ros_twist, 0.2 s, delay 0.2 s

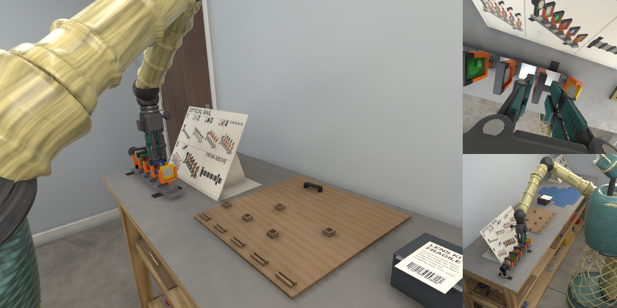R 701 134 1001, -1 -1 -100, -41 -91 1, 32. Base. Camera -7 -617 1284, 81 50 -30, 50 -86 -8

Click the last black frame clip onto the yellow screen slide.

twist: {linear: {x: -0.019, y: -0.206, z: 0.081}, angular: {x: 0.00, y: -0.01, z: -0.48}}
gripper: {position: 0.036}
cmd_vel: {linear: {x: 0.000, y: 0.000}, angular: {z: 0.00}}
